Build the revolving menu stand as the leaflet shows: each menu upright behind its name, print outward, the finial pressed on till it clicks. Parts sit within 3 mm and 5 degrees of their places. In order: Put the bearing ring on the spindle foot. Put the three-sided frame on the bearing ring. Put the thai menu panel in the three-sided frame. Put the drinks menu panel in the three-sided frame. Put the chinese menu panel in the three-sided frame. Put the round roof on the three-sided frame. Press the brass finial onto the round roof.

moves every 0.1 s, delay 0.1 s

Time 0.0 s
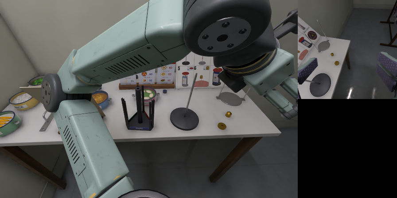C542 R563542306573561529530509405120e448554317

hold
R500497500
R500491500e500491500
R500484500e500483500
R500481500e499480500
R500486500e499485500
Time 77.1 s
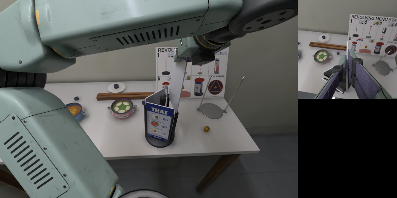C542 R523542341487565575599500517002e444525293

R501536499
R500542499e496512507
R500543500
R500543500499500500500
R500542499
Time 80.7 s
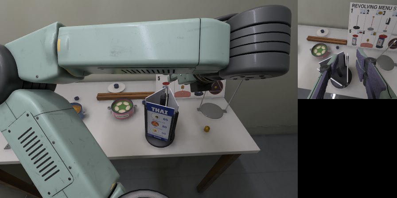C542 R524556336487566574599500517040e443530298

B496521500
B494527500
B493532500
B492536500
B492539500
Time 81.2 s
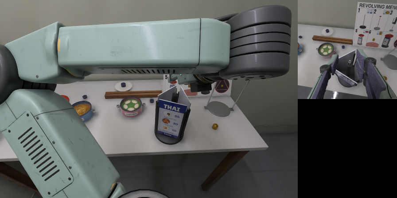C542 R524556336487565574599500517040e445530299

B491540500
B491543500
B490544500
B491543500
B491541500
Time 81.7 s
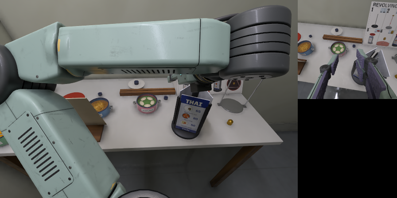C542 R524555336487565575599500517040e446530299

B491539499
B492536499
B493532500
B494528500
B495523500
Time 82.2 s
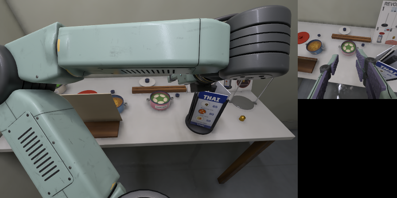C542 R524556336487566574599500517040e443530298

B497516500
B498510500
hold
hold
hold
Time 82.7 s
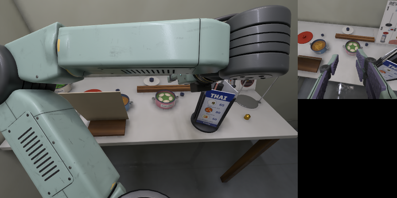C542 R524555336487565575599500517040e443530298

hold
hold
R488501507500501499500
R475503515500503499500
R462504523500504498500
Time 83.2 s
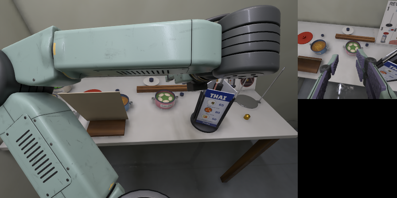C542 R521556338488566575599499516040e441532298

R455505527501505498500e456537467
R453505528501505498500e457537461
R451505529501505498500
R451505530501505498500
R452506529501505498500
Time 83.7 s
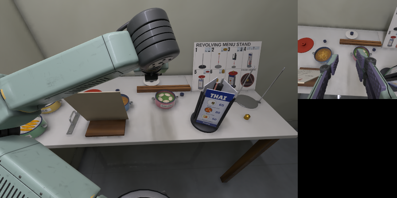C542 R498558352498565576600495507040e421552284

R452505528501505498500
R452505528501505498500
R451506529501505498500
R453506529501505498500
R452505529501505498500
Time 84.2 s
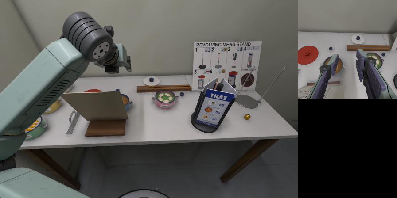C542 R470562369509564576599491496040e412576272

R453505528501505498500
R452505529501505498500
R453505529501505498500
R452505529501505498500
R452505529501505498500
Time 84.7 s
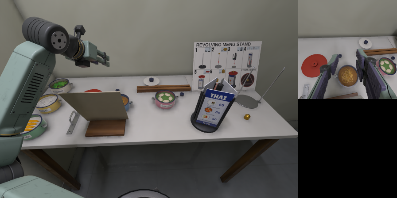C542 R448564383518563575598487488040e412583272

R453505529501504498500
R453504529501504498500e507501520
R452505530501505498500e508496522
R455509528501505497500e509494524
R458518526501505497500
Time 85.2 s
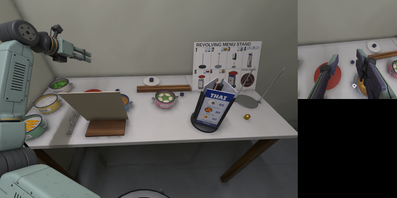C542 R420568399529562573596482477040e416583283

R464529522501506498500
R478542515501505498500
R489551507500505498500
R498556503500505498500
R500555501500505498500
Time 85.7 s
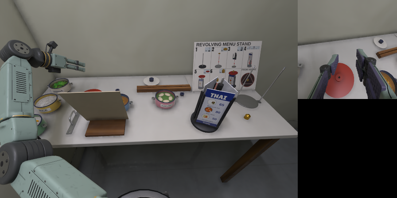C542 R409590406540560570592478467040e420591288

R501555500500505498500
R501554500500505498500
R501547500500504498500
R500538500500503498500
R500519500
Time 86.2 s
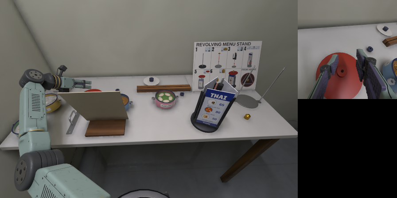C542 R410614406547558567588474460040e422601288

R500507499
hold
R500500500
R500502500
R500511500
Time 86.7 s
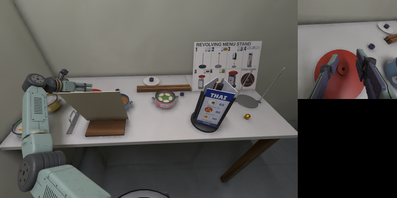C542 R410617406548558566588474460040e423604288

R500520500
R500524500499500500500
R500521500
R500514500
R500509500
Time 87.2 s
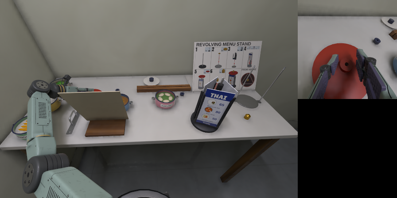C542 R410627406548558566588474460040e424607288

R500504500
hold
hold
R500500500500500500480
hold
hold
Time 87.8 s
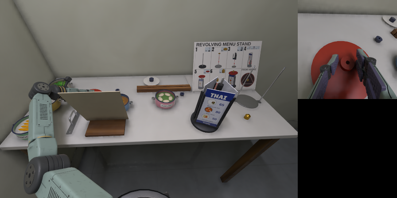C542 R410628406548558566588474460039e424608288

hold
hold
hold
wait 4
R501499500
hold
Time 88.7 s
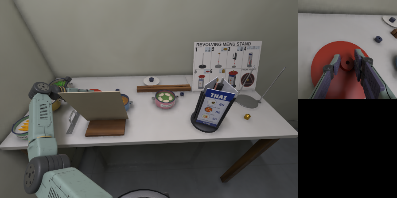C542 R410628406548558566588474460031e424608288

hold
R500500500
hold
R500498500
R500491500
R500482500
R500473500
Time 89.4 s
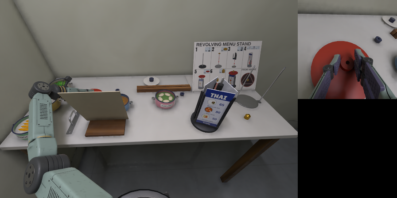C542 R410627406548558566588474460031e424608288

R500466500
R500457500500501500500
R500450500500502500500
R501444500
R501445500500501500500
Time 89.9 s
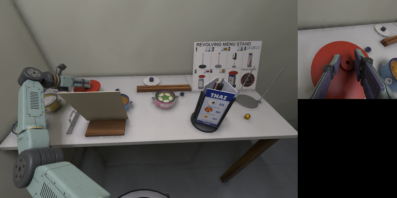C542 R410605406549558565587474458031e422594291

R500444500500502500500
R500443500
R502443500500502500500
R503444499
R508445498500502500500
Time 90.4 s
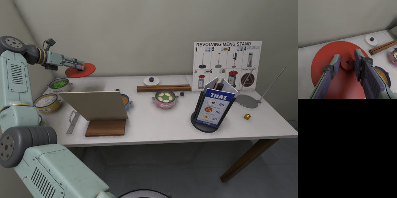C542 R410579406550559564586474456031e423577296

R513446496
R522450494500502500500
R530455491501502500500
R538464489500503500500e496500494
R544471487
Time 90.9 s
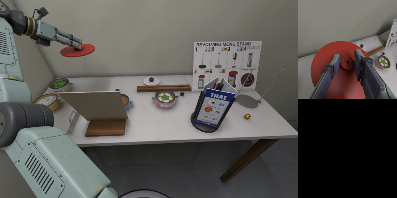C542 R421550402552559562585474453031e426562297

R549481486500502500500
R552489484500503500500
R552494484500503499500
R555498484500503499500
R555500484
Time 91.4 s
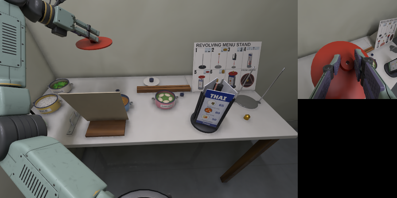C542 R445543395554559560583475451031e422568293

R555500484500502499500
R554500484500503499500
R554500484
R555501484499502500500e504504507
R554500484499502500500e505501508
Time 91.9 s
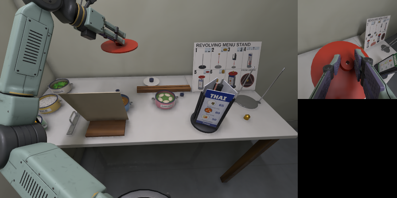C542 R473543387556559559582475448031e421573291

R554500484500503499500
R553499484
R554500484500502500500
R554500485500502500500
R554500484500502500500
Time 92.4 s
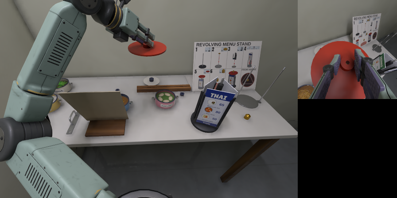C542 R501542378557559557580474446031e424570296

R553499484500502500500
R555499483500502499500
R553500484500502499500e518487519
R554500484500502500500
R553500484500502500500
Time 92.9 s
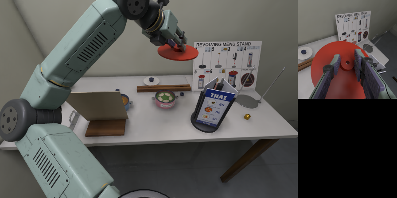C542 R529542370559559555578474444031e431563303

R554500484500502500500
R553500484500502499500
R552504484500502499500
R551511484500503500500
R542525487
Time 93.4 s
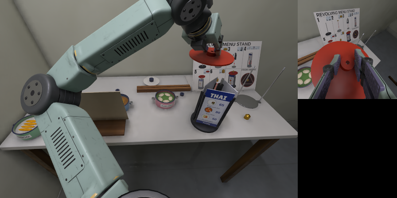C542 R557543362561559553577474441031e443552312

R532538490500502500500e513511514
R517541495500502499500e503521510
R507535498e497519505
R501520499
R499507499
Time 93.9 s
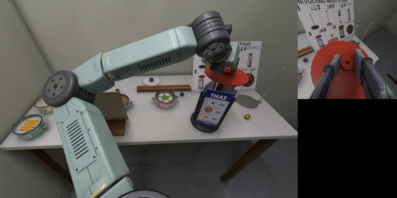C542 R572560357563559551575474439031e449556318

hold
hold
hold
Re496487493
Re492474485
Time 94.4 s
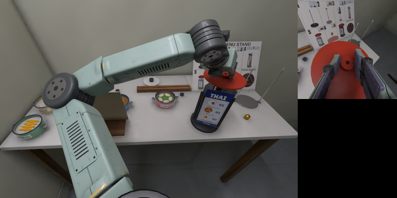C542 R571562357563559551574474439031e449557318

R500499500e493467481
Re495468481
Re496471482
Re497482488
hold
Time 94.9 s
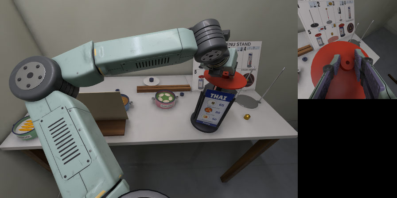C542 R572562357563559551575474439031e446542310

hold
hold
R500502500
R499504501e499509505
R499506501e499514507
R500506501e500515508
